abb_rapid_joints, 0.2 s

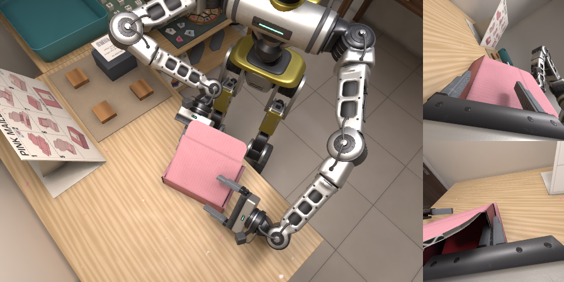R joints 90 28 -125 126 8 -89 124, 463 -97 100, 89 0 -45, -3 -100 -5, 2. L joints 79 21 -122 40 19 79 106, 545 62 110, -14 -98 -15, -70 -1 71, 96. Torso joints 412. Base. Camera 769 105 920, -41 -14 -90, -46 89 7
T_ROB_R: MoveAbsJ [89.9,27.5,-124.8,126.1,7.7,-89.4,124.1], vmax, fine, tool0;
T_ROB_R: g_MoveTo 2.4;
T_ROB_L: MoveAbsJ [79.3,21.5,-122.3,40.4,18.8,79.0,106.3], vmax, fine, tool0;
T_ROB_L: g_MoveTo 96.4;
Set_torso [411.8];
Set_base [0.0,0.0,0.0];

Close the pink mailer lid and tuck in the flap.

T_ROB_R: MoveAbsJ [89.9,27.7,-124.7,126.0,8.0,-88.9,124.1], vmax, fine, tool0;
T_ROB_R: g_MoveTo 3.1;
T_ROB_L: MoveAbsJ [77.6,19.9,-121.6,41.6,18.8,76.1,104.8], vmax, fine, tool0;
